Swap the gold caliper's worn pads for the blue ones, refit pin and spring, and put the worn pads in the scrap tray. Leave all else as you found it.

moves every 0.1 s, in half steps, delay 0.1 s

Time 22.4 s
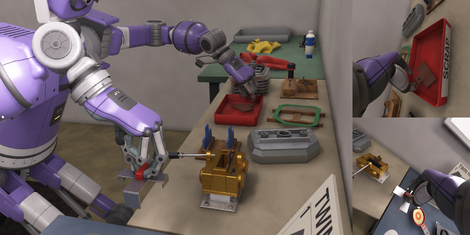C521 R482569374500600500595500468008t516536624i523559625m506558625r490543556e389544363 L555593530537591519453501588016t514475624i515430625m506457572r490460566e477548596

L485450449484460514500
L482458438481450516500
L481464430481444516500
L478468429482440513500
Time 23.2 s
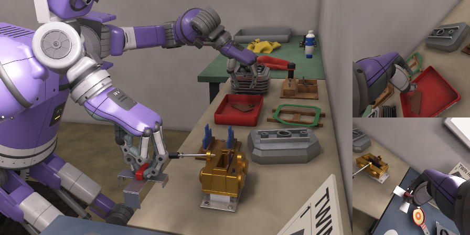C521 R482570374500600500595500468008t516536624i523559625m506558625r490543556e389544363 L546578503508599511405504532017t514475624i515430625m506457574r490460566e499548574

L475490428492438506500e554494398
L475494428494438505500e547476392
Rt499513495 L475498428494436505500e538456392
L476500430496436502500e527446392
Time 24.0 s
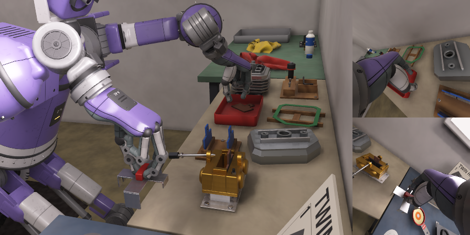C521 R482569374500600500595500468008t515536624i523558625m506558625r490543556e389544363 L535577473495600504417498444017t514475624i515430625m506457574r490460566e510530528

L476512430503436501500e474458378
L477516431503440501500e467476387
L479516437503444501500e463488396
L484520450500456500500e469502415
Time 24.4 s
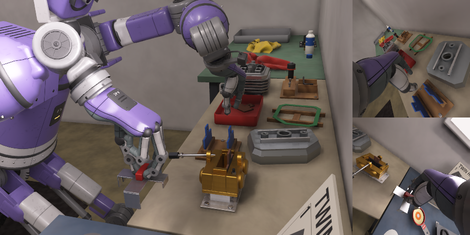C521 R482570374500600500595500468008t515536624i523558625m506558625r490543556e389544363 L530580458493600504450500414017t514475624i515430625m506457574r490460566e504524504

L488524466500470500500e477510442
L494522483500484500500e489514472
hold
L500502500500498500500
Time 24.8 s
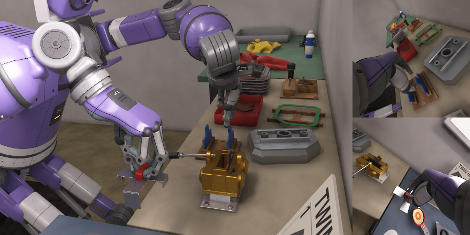C521 R482569374500600500595500468008t515536624i523558625m506558625r490543556e389544363 L528584452492600503467501405017t514475624i515430625m506457574r490460566e501525496

hold
L500500500
L502506499
L502516499
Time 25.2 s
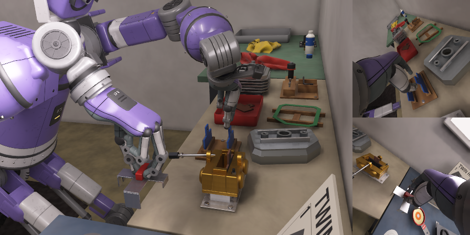C521 R482569374500600500595500468008t515536624i523558625m506558625r490543556e389544363 L528584452492600503468501405017t514475624i515430625m506457574r490460566e501526496

Re500500500 L502524499t501497500i500504500e506522504
L502526499497502499500e509526505
L502520499t501497500
Lt500497500i500504500
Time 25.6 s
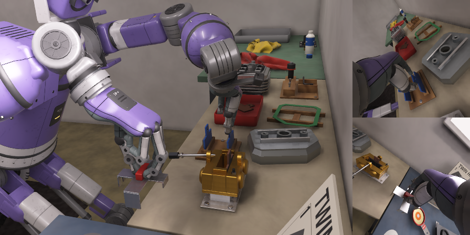C521 R482570374500600500595500468008t515536624i523558625m506558625r490543556e389544363 L528588452492600503468500405013t515473624i515433625m506457574r490460566e501530496

hold
Lt500497500i500501500
Li500503499
Lt501491498i501510497m500500498r500499498
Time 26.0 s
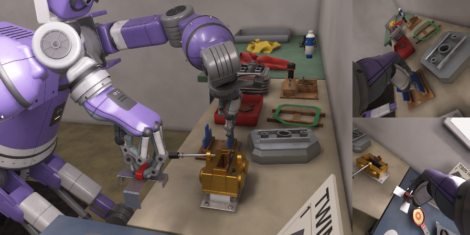C521 R482569374500600500595500468008t515536624i523558625m506558625r490543556e389544363 L528589452492600502468499405010t515471624i515435625m506456574r490460566e502530497

Lt501484495i502517495m500500497r500500497
L500492500i503517495m500500497
L500474500t501483495i503517495m500500497r500500497
L497458499500504500500m500500497r500500497e494468501
L497448499500510500500m500500497e492456502
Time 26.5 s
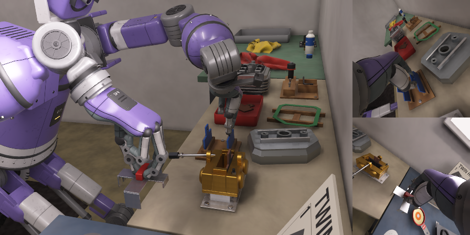C521 R482570374500600500595500468008t515536624i523558625m506558625r490543556e389544363 L528586452492600502467500406009t515470624i516436625m506456570r490460562e501527497

L496450497500522500500m500500497r500500497e495460509
L497456495500540500500e502472519
L498464490500554500500t502483494m500500497r500499497
L499464489500562500500e500460529
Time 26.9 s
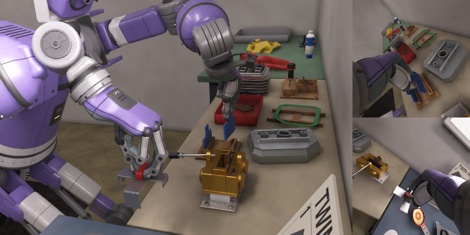C521 R482570374500600500595500468008t515536624i523558625m506558625r490543556e389544363 L527576451493600504448500415009t515470624i516436625m507456567r490460559e501520500

L499464487500564500500m500500497e498456529
L497468488500566500500t502483495i502517494m500499498r500499499e502464537
L496472486501564502500e503474536
L497472484500564500500e503476540
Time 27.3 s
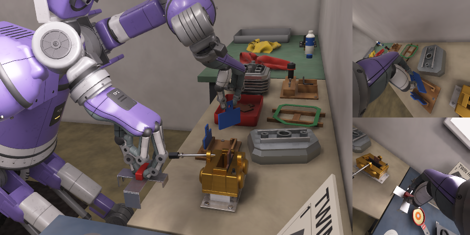C521 R481569374500600500595500468008t515536624i523558625m506558625r490543556e389544363 L527570449495600507418500443009t515470624i516436625m507456564r490459557e501514505

L496478482498564501500m500499499r500499499e509490542
L493482481498564501500e511500539
L493486479500566500500e511502537
L494490477500564500500e509502533
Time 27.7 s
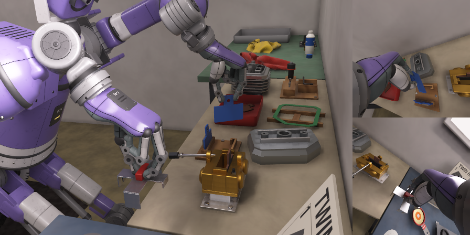C521 R482570374500600500595500468008t515536624i523558625m506558625r490543556e389544363 L526565445498600508401499487009t515470624i515436625m507455563r490457556e503511513

L493496475500564500500e510508531
L492498473500564500500e510510531
L491500471500564500500
L491500471500564500500
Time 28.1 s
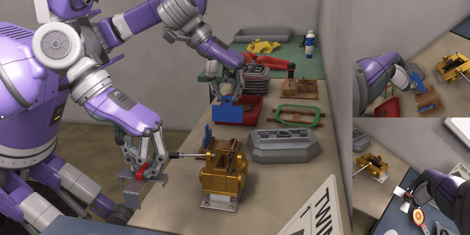C521 R482569374500600500595500468008t515536624i523558625m506558625r490543556e389544363 L525564439503600509408500539009t515470624i515436625m507454562r490457556e505513521

L491500471500566500500
L492500473500564500500
L491498471499564498500e508520512
L491500471499564498500e507520506
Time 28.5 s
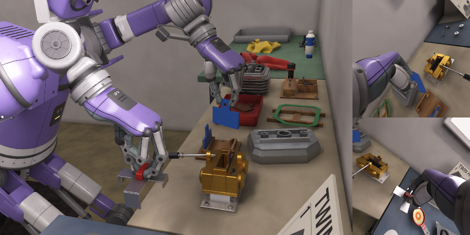C521 R482569374500600500595500468008t515536624i523558625m506558625r490543556e389544363 L523564433507600507436500577009t515470624i515436625m507454562r490457556e507518524

L491500471501566497500
L491500471501566497500
L491500467501566497500
L489500463501564497500
